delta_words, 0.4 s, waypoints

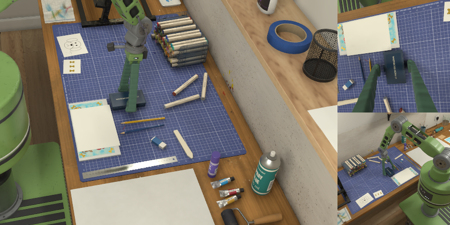R -61 1277 1337, -9 99 -13, -28 10 95, 110. Camera 1306, 6 71 70, 100 -8 0

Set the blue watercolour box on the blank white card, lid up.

R right 0 tipaway 0 close 40
